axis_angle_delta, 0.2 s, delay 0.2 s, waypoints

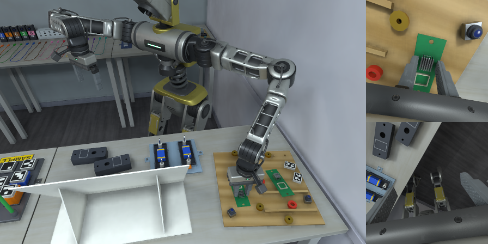R 391 -99 310, 0 0 -100, 0 -100 0, 110. L 303 549 32, 0 0 -100, 68 -73 0, 30. Base. Camera 819 700 772, -61 -48 -63, -60 80 -2

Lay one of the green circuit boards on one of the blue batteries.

right position: 0.0 0.0 0.0
left position: 0.0 0.0 -0.8; rotation: 0.33 -0.73 0.60 0.1; gripper: 0.8
base: 0.0 0.0 0.0
